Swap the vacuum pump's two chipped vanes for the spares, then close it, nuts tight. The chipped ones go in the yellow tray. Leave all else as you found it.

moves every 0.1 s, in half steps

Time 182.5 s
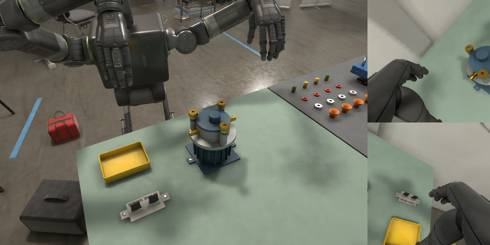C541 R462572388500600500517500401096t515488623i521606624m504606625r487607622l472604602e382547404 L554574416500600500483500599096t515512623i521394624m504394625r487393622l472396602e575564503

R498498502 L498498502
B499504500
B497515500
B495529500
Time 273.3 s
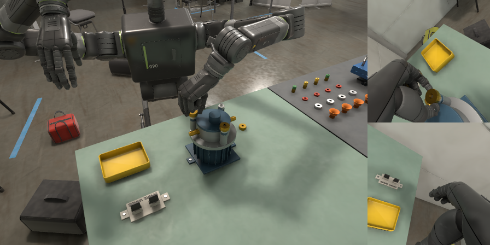C541 R428572388500600500517500401096t515488623i521606624m504606625r487607622l472604602e360565433 L505610390500600500595500530013t514473625i516434625m507456574r490460565l478461559e585567447

L500496504500416500500t502488497m500500497r500500497e506444540
L500496504498410500500t502487497i501510498m500500497r500500497l501499497
L498496502500408500500m500500497r500500497e475428527
L498496502500406500500t503488497m500500497r500500497l500500498
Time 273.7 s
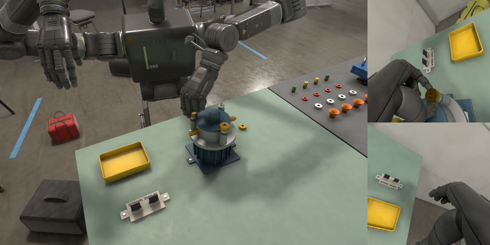C541 R428572388500600500517500401096t515488623i521606624m504606625r487607622l472604602e360565433 L505610390500600500563499578012t514472624i516434625m507456569r490460561l479460555e584554454

L498498502500406500500i501510497m500500497r500500497l500500498e460460490
L498496502498430500500e479500475
Lt504488497m500500497r500499498l500499498
L500496500498490500500
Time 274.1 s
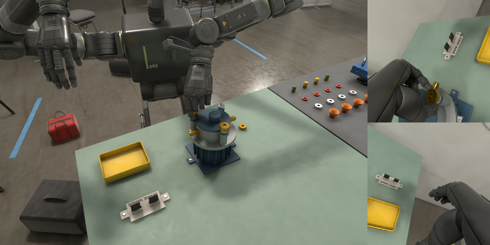C541 R428572388500600500517500401096t515488623i521606624m504606625r487607622l472604602e360565433 L505610390500600500520500598012t513472624i516434625m507456566r490459558l479459553e579550452

hold
Lt504487497m500499498r499499499l500499499
L498496502500502500500t502492498i500506498m500499499r500499499
L498496500500510500500t500498500i500501500m500500501r501500500l500501500
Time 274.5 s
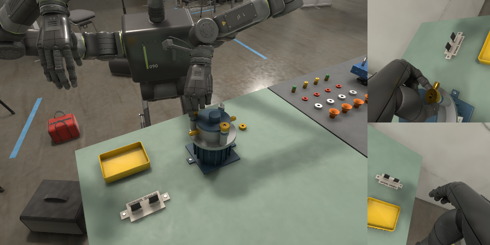C541 R428572388500600500517500401096t515488623i521606624m504606625r487607622l472604602e360565433 L505610390500600499520501598013t514473624i516434625m507455563r490458557l478458552e579550452

L498496500500526500500t500501500i500499500r500501501l500501501
L500496502502554500500t500501500e532540501
L502498502502580500500t501501500i501498500
L504500500500592500500t500502500i500497500
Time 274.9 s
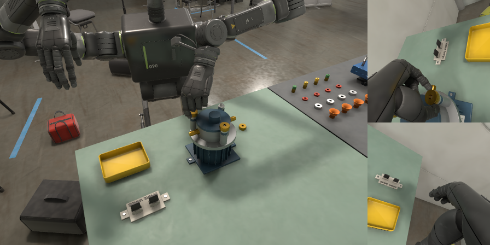C541 R428572388500600500517500401096t515488623i521606624m504606625r487607622l472604602e360565433 L504609390500600501550499586016t514475625i516432625m507456565r490459558l478459553e584556452

L502500500500594500500t500503499i500497500e523568481
L502498502500596500500i500499500m500500501r500500501
L502498502500602500500t501502500i500499500m500501505r500500504l501502502
L500496502500584502500t501500500m500500506r500501504l501502503
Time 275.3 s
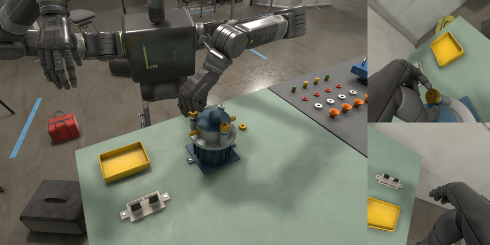C541 R428572388500600500517500401096t515488623i521606624m504606625r487607622l472604602e360565433 L505609390501600500593499538020t514478624i516430625m507456567r490459559l478460553e586568447

L498498504500546502500i499499500m500500506r500502503l501502503
Lm500500504r500501503l500500502
Ll500500502
L502498502m499500502r500500502
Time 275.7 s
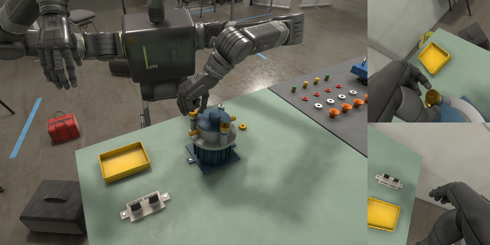C541 R428572388500600500517500401096t515488623i521606624m504606625r487607622l472604602e360565433 L504609390500600500598500518020t514478624i515429625m507457573r490461563l479461557e584571444

Lt500498500i500502500r500499503l500500503
L502500500500498500500t500492500i500508500m500500501r500499502e500494502
L500500502500494500500t501489500i501511500e500484506
L500498502500490500500t501497500i501503500
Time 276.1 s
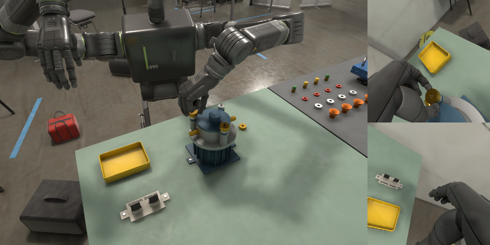C541 R428572388500600500517500401096t515488623i521606624m504606625r487607622l472604602e360565433 L505610390500600500598500520013t515473625i515434626m506457574r490460566l478461559e584570444

L500496502500484500500t501494498i501505498m500500498r500500498l501499498
L502500502500454500500t501490497i501509497m500500497r500500497
L502498502498424500500m500500497r500500497l501499497
L502496504498408500500t502488497i501510497m500500497r500500497e502432544
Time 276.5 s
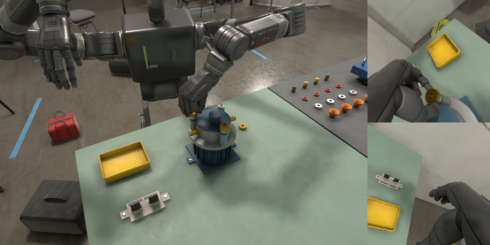C541 R428572388500600500517500401096t515488623i521606624m504606625r487607622l472604602e360565433 L505610390500600501592499540012t514473624i516435625m507457572r490460564l479460558e586564449

L500496504498406500500m500500497r500500497l500500498
L500496502500406500500m500500497r500500497l500500498e469426523
L500496502500404500500m500500497r500500497l500500498e456430510
L498496502500412500500e467476483
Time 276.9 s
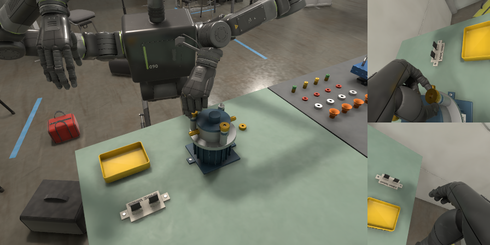C541 R428572388500600500517500401096t515488623i521606624m504606625r487607622l472604602e360565433 L505610390500600501543499590012t514473624i516434625m507457568r490460560l479460554e581550454

L498496502498444500500m500500497r500499497l500499498
L500496500e495512484
Lt505489498m500500497l500499498
hold
